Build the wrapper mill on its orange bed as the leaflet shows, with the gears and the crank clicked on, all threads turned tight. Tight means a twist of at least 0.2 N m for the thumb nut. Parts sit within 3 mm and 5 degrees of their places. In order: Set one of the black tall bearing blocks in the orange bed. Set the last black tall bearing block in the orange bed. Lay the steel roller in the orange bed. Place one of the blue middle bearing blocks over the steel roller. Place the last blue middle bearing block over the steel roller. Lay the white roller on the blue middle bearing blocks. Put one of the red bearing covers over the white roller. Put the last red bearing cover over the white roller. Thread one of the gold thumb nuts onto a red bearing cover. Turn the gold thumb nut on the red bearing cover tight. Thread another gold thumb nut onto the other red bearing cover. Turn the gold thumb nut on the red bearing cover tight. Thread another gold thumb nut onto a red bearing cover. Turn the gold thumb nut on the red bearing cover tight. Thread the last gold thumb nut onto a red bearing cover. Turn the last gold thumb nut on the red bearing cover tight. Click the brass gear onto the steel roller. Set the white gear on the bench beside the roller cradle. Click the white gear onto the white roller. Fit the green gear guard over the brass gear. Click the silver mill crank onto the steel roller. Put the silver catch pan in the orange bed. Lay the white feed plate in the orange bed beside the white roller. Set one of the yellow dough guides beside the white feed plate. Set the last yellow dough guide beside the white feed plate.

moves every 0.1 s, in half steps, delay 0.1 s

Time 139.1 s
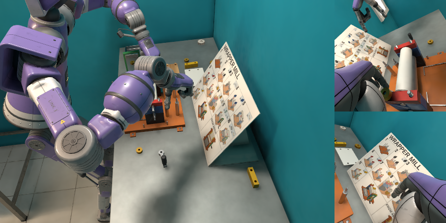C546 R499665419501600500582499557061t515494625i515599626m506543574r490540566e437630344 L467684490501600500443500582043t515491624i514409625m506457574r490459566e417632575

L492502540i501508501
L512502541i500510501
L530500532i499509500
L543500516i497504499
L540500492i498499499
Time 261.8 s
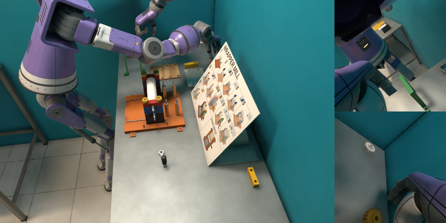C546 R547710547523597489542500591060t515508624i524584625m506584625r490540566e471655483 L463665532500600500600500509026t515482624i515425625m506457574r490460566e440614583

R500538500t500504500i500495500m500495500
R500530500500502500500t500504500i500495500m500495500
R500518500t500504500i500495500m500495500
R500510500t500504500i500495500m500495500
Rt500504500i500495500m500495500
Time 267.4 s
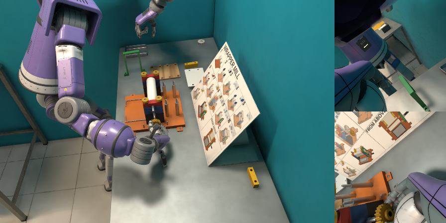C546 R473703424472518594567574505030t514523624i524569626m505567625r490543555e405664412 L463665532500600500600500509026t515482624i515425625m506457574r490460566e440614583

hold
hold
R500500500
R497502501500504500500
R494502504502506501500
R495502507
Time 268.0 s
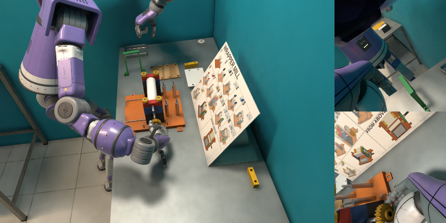C546 R473703424474517595567574505030t514523624i524569626m505567625r490543555e404665412 L463665532500600500600500509026t515482624i515425625m506457574r490460566e440614583

R497500507
R499500508
R499500508
R499500508
R499500506
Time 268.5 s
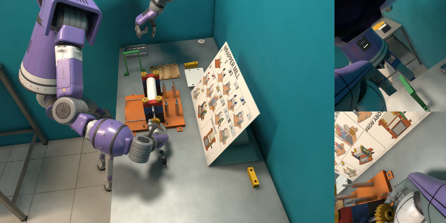C546 R473703426475517595567574504030t514523624i524569626m505567625r490543555e403665413 L463665532500600500600500509026t515482624i515425625m506457574r490460566e440614583

R499500506
R499500506502500501500
R499500508
R500500511
R499500513
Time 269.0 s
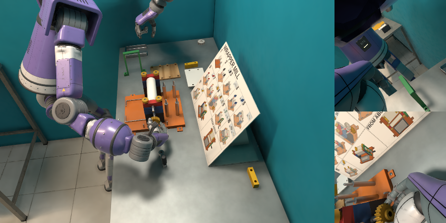C546 R473703428475516595566575505030t514523624i524569626m505567625r490543555e402666413 L463665532500600500600500509026t515482624i515425625m506457574r490460566e440614583

R499500513
R499500513
R500498511
R500498511
R500500511
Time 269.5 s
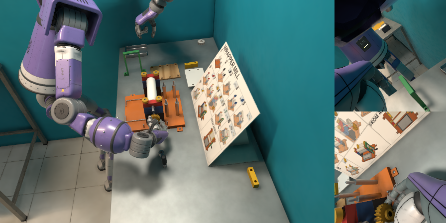C546 R472703431475516595566575505030t514523624i524569626m505567625r490543555e401667414 L463665532500600500600500509026t515482624i515425625m506457574r490460566e440614583

R497500512
R497500512
R500500511
R500500511t506543480i496474490m500479490
hold
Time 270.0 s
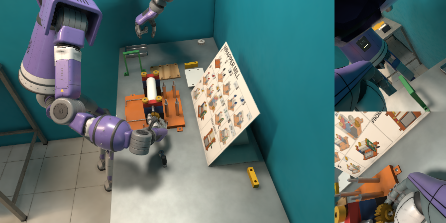C546 R472703434475516595566575505030t514523624i524569626m505567625r490543555e399668415 L463665532500600500600500509026t515482624i515425625m506457574r490460566e440614583

hold
hold
R500500504t506545479m500478490
R501500509
R499500513
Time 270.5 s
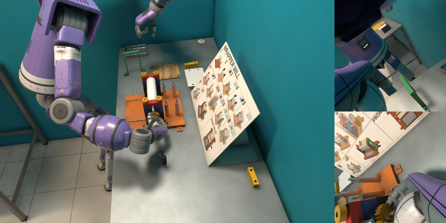C546 R472703435475516595566575505030t515523624i521569626m506567625r490543555e399668416 L463665532500600500600500509026t515482624i515425625m506457574r490460566e440614583

R498498519
R497498523
R496498524
R495498526t506546478i499475491
R495498526
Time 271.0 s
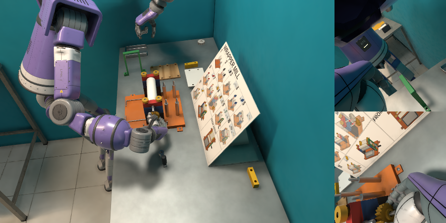C546 R472703436475516596567575504030t514523624i521569625m506566625r490543555e398669416 L464665531500600500600500508026t515482624i515425625m506457574r490460566e440614582

R495498526
R496498524
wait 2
R497498523
R497498516
R498498510
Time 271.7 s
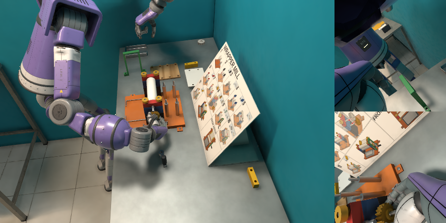C546 R472704436476517596566575504030t514523624i523568625m507566625r490543555e398669416 L463665531500600500600500509026t515482624i515425625m506457574r490460566e440614583

R499498506
R499498502
R500498496
R501498492
R501498492
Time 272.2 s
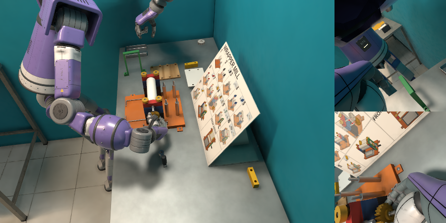C546 R472704435475516595566575505030t514523624i523568625m507567625r490543555e399668416 L463665532500600500600500509026t515482624i515425625m506457574r490460566e440614583

R501498494
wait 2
R500500496t503525493i499487497m499488496
R501498494t499500500i500499500m500499500
Rt500499500i500501500m500501500
R500498496t500499500i499501500m500501500
Rt500499499i499501499m500501499
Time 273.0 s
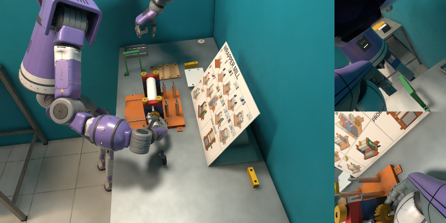C546 R472703435475516595566575505034t514520624i524571626m507569626r490543555e399668415 L463665532500600500600500509026t515482624i515425625m506457574r490460566e440614583

R500500496t500498499i500502499m500502499
R502498475t500493500i500508500m500507499r500499504
R504492454t501493500i500511500m500511499r500499505
R507474444i500507500m500508500r500499506
R504456450t501499500i500501500m500503500r500499506
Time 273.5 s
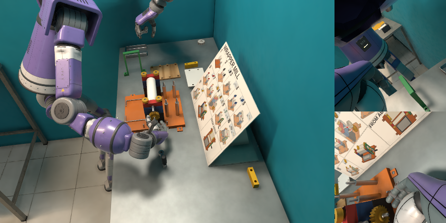C546 R473701427475516596566575505052t515513624i523581625m507580625r490542560e402665413 L463665532500600500600500509026t515482624i515425625m506457574r490460566e440614583

R502442470r500499505
R500440489r500499504
R500460500
R500484500
Rt500501500
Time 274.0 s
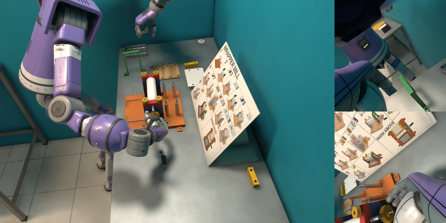C546 R473690423475516595567574505051t515514624i523580625m507580625r490540566e402661410 L463665532500600500600500509026t515482624i515425625m506457574r490460566e440614583

hold
hold
B500497496
B501491487
B501483477
B502476468
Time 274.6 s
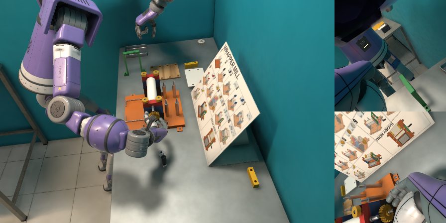C546 R472690419477516596567574503050t515514624i523580625m507580625r490540566e400661406 L465665528500600500600500506026t515482624i515425625m506457574r490460566e444614577

B502471462
B502467455
B501466452
B501465451
B502465452
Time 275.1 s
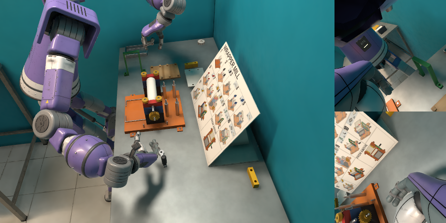C546 R465690393490516598566575494050t515514624i523580625m507580625r490540566e393661391 L473665502500600500600500493026t515482624i515425625m506457574r490460566e457614556

B502467455
B502470459
B501475466
B501481473
B501488483
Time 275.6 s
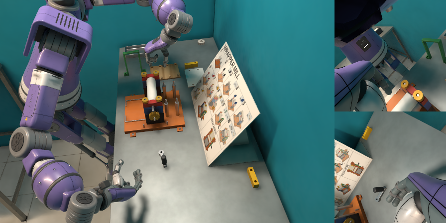C546 R453690365506516599565575484050t515514624i523580625m507580625r490540566e381661375 L477665472500600500597500477026t515482624i515425625m506457574r490460566e471614528

B501495493
hold
hold
hold
hold
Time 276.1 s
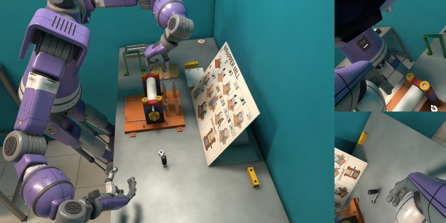C546 R450690361509516598564575482050t515514624i523580625m507580625r490540566e379661372 L478665466500600500597500474026t515482624i515425625m506457574r490460566e473614522

hold
hold
hold
Li500499500
Lt500506501i501492502m499499510
Lt500517501i504482501m498490531
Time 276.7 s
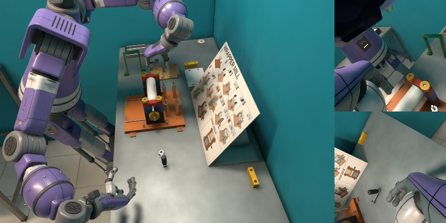C546 R450690360509516598564575482050t515514624i523580625m507580625r490540566e379661372 L478665466500600500597500474029t515483625i515422626m506457577r490460566e473614522

Lt500525499i505476499m498462546
Lt500523497i506479497m500447538
Li505487498m502454518
Lm502472503
Lm501487500
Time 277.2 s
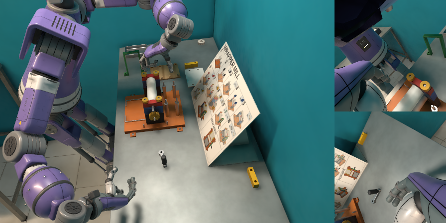C546 R450690360509516598564575482050t515514624i523580625m507580625r490540566e379661372 L478665466500600500597500474096t515511623i523394624m506403626r490460566e473614522

Lt500501500
L500500502500498500500t500492502i500506502m500502500
L505504514502488496500t500487502i500511502m500509500
L512508531504474492500t500485502i500514501m500511500
L519512547509458490500t500495500i500510499m500511499
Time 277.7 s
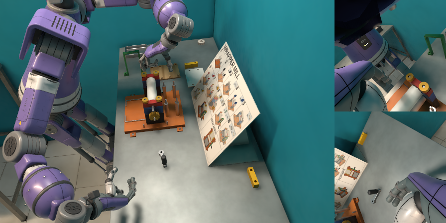C546 R450690360509516598564575482050t515514624i523580625m507580625r490540566e379661372 L479665468502600501598499480085t515502625i523403626m506401626r490460566e473614524

L524514560511446489500t500497499i501501499m500504499
L526514566511442487500t500497500i501502500m500505500e491490582
L528516566511440485500t500491500i500505500m500504500e485486581
L530516568511438485500t500498500i500502500m500502500e481490581
L528516566511440487500i500501500m500501500e480494573
